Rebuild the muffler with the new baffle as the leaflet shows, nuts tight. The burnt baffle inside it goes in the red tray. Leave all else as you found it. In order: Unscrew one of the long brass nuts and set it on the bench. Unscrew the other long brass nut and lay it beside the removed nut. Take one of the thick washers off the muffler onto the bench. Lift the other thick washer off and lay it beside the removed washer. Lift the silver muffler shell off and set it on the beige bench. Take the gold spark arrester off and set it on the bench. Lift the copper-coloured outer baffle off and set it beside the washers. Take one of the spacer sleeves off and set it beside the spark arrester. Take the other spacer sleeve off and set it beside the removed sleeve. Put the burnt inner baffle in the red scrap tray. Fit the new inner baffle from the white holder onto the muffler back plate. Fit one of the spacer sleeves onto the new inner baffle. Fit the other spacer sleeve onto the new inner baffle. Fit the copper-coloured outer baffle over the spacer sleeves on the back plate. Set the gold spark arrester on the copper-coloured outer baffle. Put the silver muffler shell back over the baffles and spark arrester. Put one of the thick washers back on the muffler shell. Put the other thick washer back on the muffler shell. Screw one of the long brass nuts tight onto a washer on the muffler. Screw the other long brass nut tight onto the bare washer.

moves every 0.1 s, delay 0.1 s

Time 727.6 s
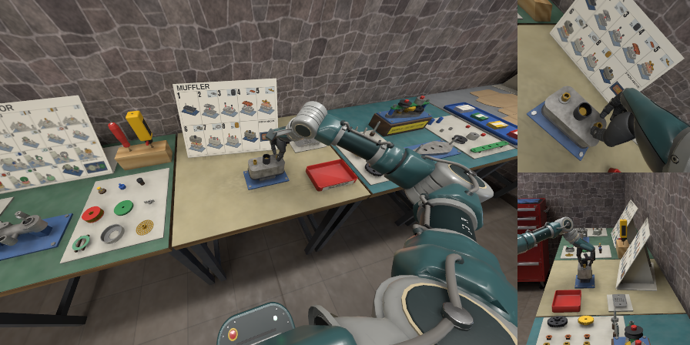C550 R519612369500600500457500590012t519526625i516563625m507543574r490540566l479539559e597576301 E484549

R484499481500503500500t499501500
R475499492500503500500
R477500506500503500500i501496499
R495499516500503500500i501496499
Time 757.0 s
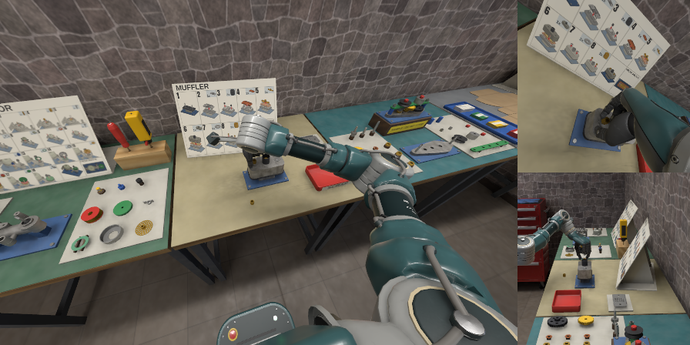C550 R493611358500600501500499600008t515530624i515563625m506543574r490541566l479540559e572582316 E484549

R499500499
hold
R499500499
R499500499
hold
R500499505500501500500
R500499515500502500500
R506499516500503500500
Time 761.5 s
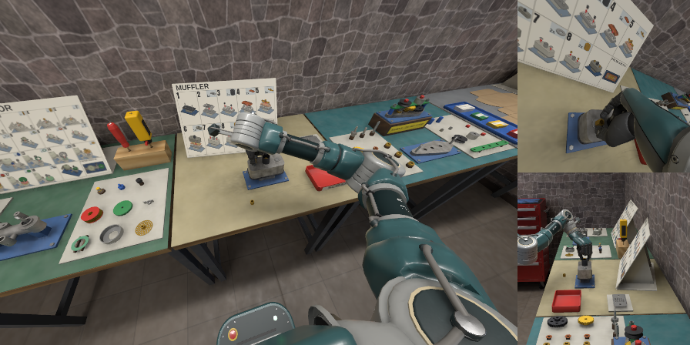C550 R497611361500600501526499596007t514531624i515563625m506543574r490541566l479540559e568582318 E484549

Ri500495500
Rt501498500i501495500
Rt501500500i500499500
Rt501506499i501494498m500500499r500500499
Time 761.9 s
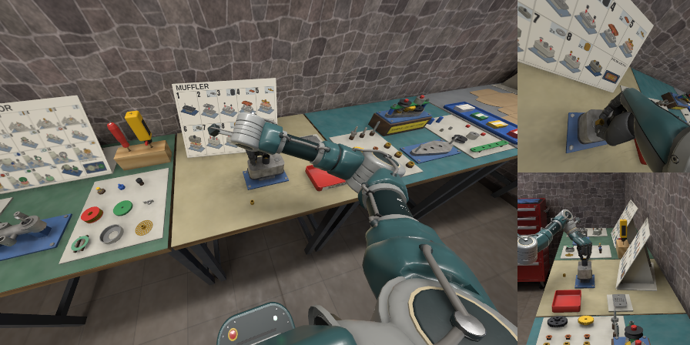C550 R497611361500600501526499596004t515531624i516558626m506543574r490541566l479540559e568582318 E484549

Rt501511497i502489496m500500497r500500497l500500498
Rt501514496i502486495
R499499498500492500500i502487495m500500497r500500497l501500497
R500499497500477500500t501513496i502486495m500500497r500500497
R500499497500467500500m500500497l501500498
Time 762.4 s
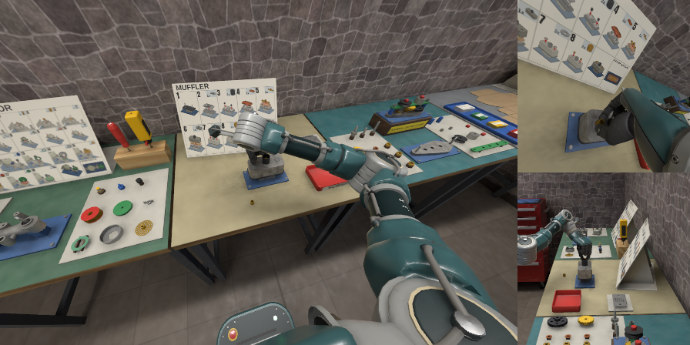C550 R497611361500600500511500599001t515534624i516557625m506544570r490541563l479540556e573582316 E484549

R500499497500463500500m500500497r500500497l500500498
R499499497500462500500m500500497r500500497l500500498e529491486
R499500498501462500500
R499500498501463500500m500500497r500501497l500501498
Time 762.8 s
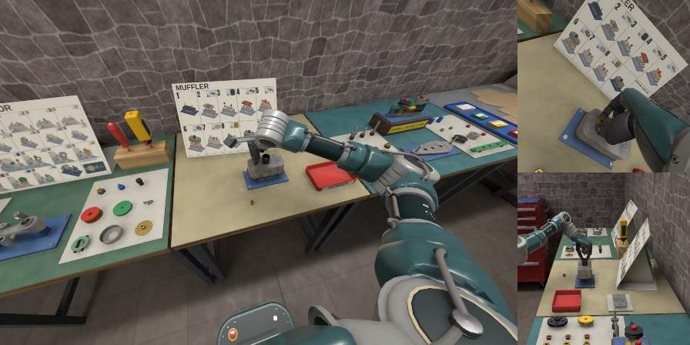C550 R497611361500600500464500593001t516535624i516558626m507544567r491540560l479540554e581580312 E484549

R500500498500463500500
R500500498500463500500m500500497l500501498
R500500498500463500500m500501498r499501498
R500500498500462500500
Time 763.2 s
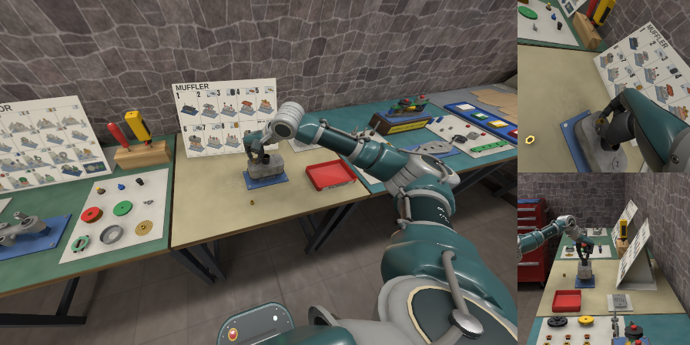C550 R497611361500600501420500561001t515535624i516558626m507544564r491541557l479541552e587577309 E484549

R499500498500462500500
R499500498499463500500
R499500498499463500500
R500500499500467500500
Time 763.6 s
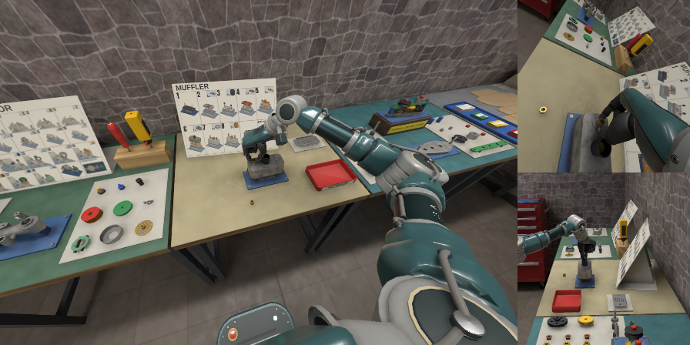C550 R496611361500600500400500509001t514535624i516558626m507545563r490542556l479541551e583578311 E484549

R500500499501474500500i503484494m500500499r500501499l500501500
R500499498500483499500
R499498499500492499500
R500498499
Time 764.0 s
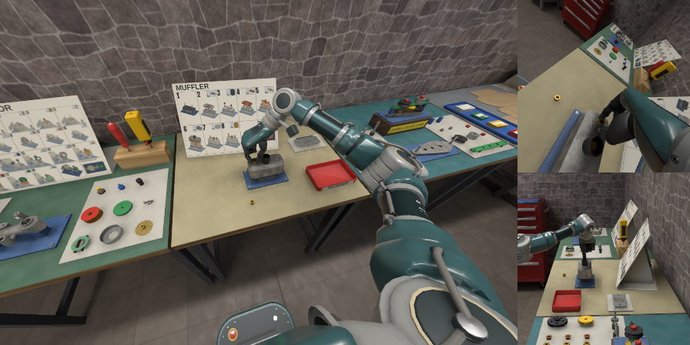C550 R496611360500600500403500476001t514535624i516558626m507545563r490543556l478542551e577579315 E484549

R500497498
R500497499
hold
R499498499
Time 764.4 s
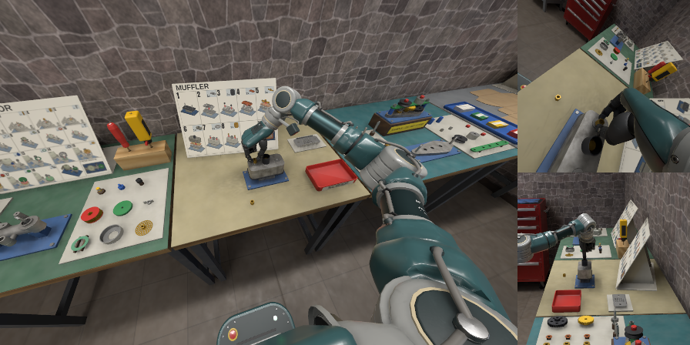C550 R497610361500600500403500475001t514535624i517557626m507545563r490543556l478542551e576578315 E484549

hold
hold
hold
R499492498
R499484497500501500500t503512496i502486494
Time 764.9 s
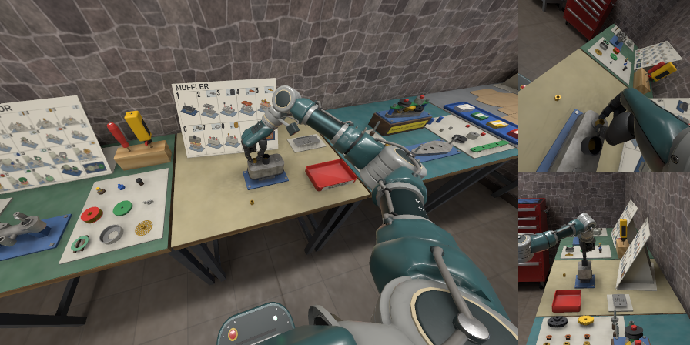C550 R496610361500600500403500475001t514534624i517557626m507545563r490543556l478542551e576578315 E484549

R498480494500504500500e505490500
R496483489500508500500
R494496481500513500500
R492512474500516500500
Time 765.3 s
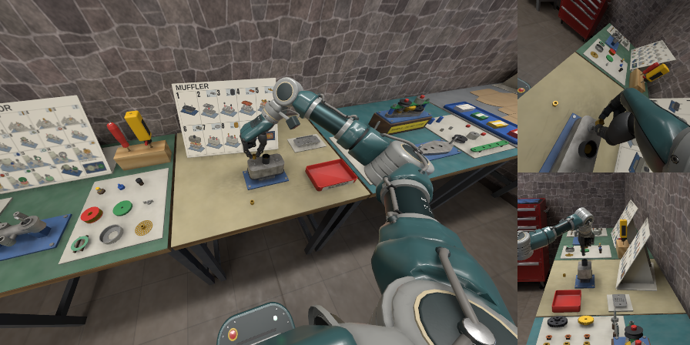C550 R495603358500600501401500483002t515534624i516556625m507545563r490543556l478542551e580575314 E484549

R491521472500517500500
R490522473500517501500
R490522473500517501500
R490523472500517500500
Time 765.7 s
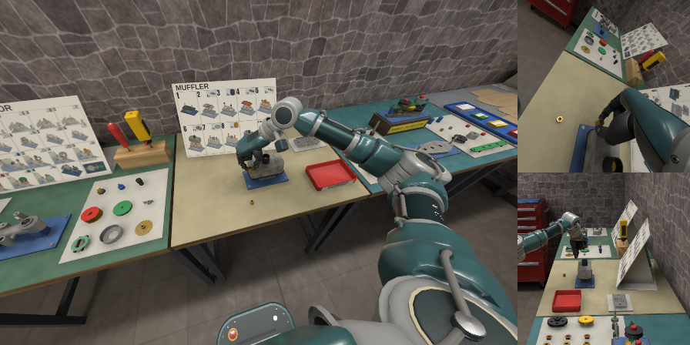C550 R492610348500600501400500506002t515534624i516556625m507545563r490543556l478542551e585578310 E484549

R491523472500517500500
R491523473500517500500
R491524476500516501500
R492525479500516501500
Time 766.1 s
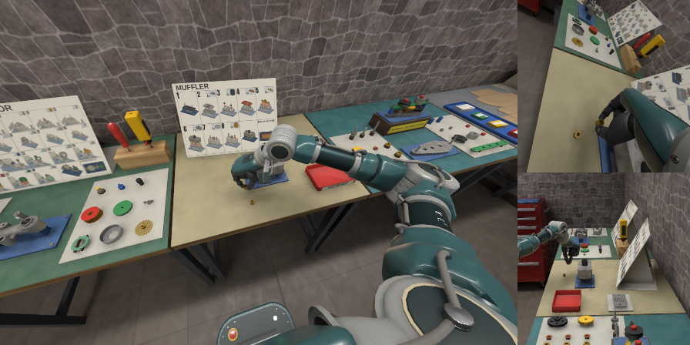C550 R488621337500600501405500531002t515534624i516556625m507545563r490543556l478542551e588581306 E484549

R494524485500513500500t503514496i502488496
R496522492500510500500
R498519497500506500500
R500514498
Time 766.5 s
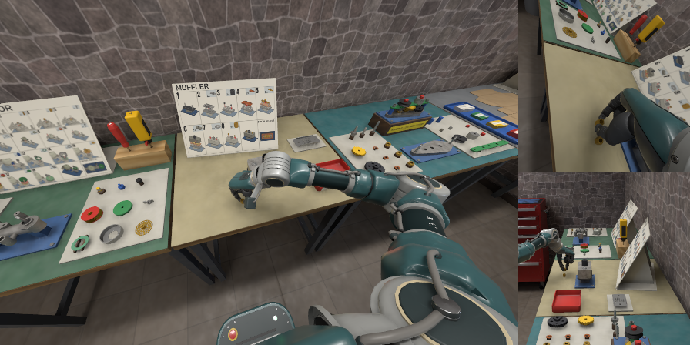C550 R486632331500600501413500550001t516534624i517557626m507545563r490543556l478542551e587589304 E484549

R500507498t502512496i502486494
hold
hold
hold
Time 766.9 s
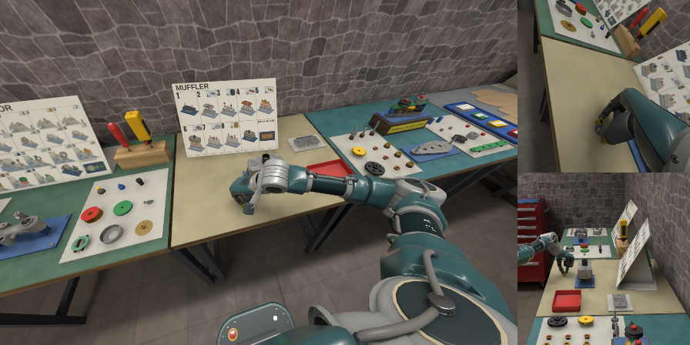C550 R486635331500600501414499551002t516534624i517557625m507545563r490543556l478542551e588590303 E484549

Rt501510497i501490497
Rt500503499i500497499
Rt500499500i500501500
Ri500501500
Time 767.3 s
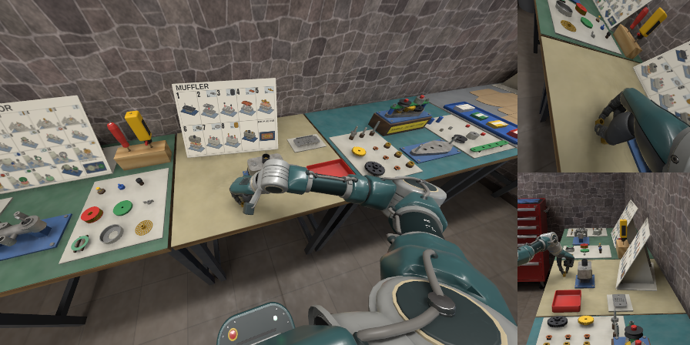C550 R486635331500600501414499551002t516534624i516557625m507545563r490543556l478542551e588590303 E484549

Rt500498500i500502500
Rt500498500i500502500
Rt500496500i500503500
Rt500498500i500504500m500500502r500499502l500499501
